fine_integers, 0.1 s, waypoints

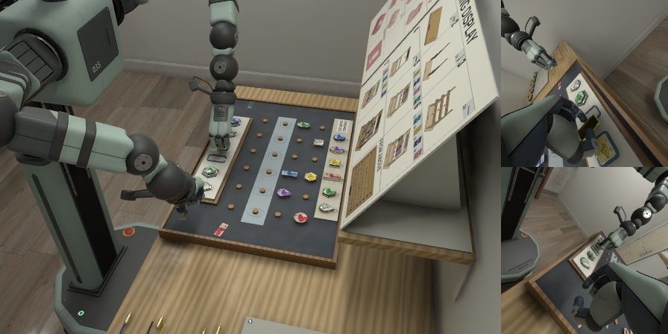R 415 -258 81, 1 0 -100, -4 100 0, 8, tips 14 25 91, 15 54 92, 5 36 63, -8 33 55. L 404 -3 52, -1 9 -100, -14 99 9, 7, tips 15 -25 91, 15 -53 92, 5 -38 54, -8 -36 48. Base. Camera 737 -904 805, -20 73 -65, 97 25 -3
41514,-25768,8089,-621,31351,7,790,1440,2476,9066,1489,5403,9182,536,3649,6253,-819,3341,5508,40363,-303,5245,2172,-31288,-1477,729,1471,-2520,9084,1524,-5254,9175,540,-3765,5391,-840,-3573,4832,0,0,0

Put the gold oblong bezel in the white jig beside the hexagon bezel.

41461,-25736,8045,-612,31338,-57,865,1440,2551,9011,1446,5315,9094,535,3707,6238,-846,3373,5498,40584,-2793,4763,-8,-31471,-1395,0,1436,-2834,8927,1479,-4964,9012,542,-3767,5382,-836,-3482,4908,40,2,1
